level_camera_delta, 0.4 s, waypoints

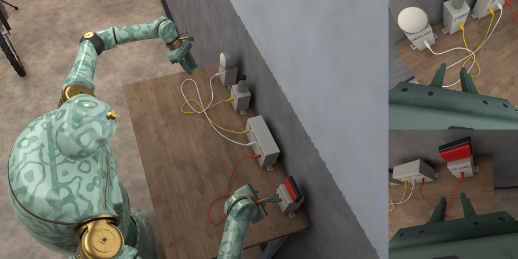R 216 1084 436, 41 78 47, 48 24 -84, 34. L -10 1086 1029, 52 81 -28, -47 0 -88, 34. Base. Camera 1226, 0 84 55, 100 0 0

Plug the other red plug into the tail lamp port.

R496497500499498500500 L500500500500500500500 B500500500
